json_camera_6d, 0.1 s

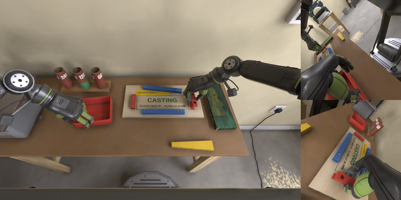R 200 -7 693, 0 55 83, -100 -5 3, 17, tips 14 26 125, 24 57 126, 6 59 125, -10 43 56, -22 42 51. L -271 86 555, 0 55 83, -98 -15 10, 54, tips 15 -12 124, 23 -82 125, 6 -81 125, -10 -40 66, -22 -39 60. Base. Head 0 56. Camera 1397, 0 -56 -83
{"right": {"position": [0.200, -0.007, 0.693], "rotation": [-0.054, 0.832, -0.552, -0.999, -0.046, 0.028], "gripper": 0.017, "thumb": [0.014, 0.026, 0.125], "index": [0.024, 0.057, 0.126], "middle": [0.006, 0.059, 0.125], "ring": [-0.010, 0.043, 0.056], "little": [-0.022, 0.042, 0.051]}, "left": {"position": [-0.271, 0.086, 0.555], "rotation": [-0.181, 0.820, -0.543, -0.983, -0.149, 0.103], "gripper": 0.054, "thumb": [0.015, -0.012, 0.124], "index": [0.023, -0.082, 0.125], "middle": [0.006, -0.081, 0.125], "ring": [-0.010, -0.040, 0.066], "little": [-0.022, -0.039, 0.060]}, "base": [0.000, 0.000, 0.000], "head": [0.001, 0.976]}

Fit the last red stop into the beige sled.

{"right": {"position": [0.196, -0.004, 0.693], "rotation": [-0.097, 0.828, -0.552, -0.995, -0.084, 0.050], "gripper": 0.002, "thumb": [0.016, 0.047, 0.119], "index": [0.021, 0.045, 0.122], "middle": [0.006, 0.051, 0.122], "ring": [-0.010, 0.043, 0.056], "little": [-0.022, 0.042, 0.051]}, "left": {"position": [-0.270, 0.086, 0.554], "rotation": [-0.181, 0.820, -0.543, -0.983, -0.149, 0.103], "gripper": 0.055, "thumb": [0.015, -0.012, 0.124], "index": [0.023, -0.082, 0.125], "middle": [0.006, -0.081, 0.125], "ring": [-0.010, -0.040, 0.066], "little": [-0.021, -0.039, 0.060]}, "base": [0.000, 0.000, 0.000], "head": [0.002, 0.976]}
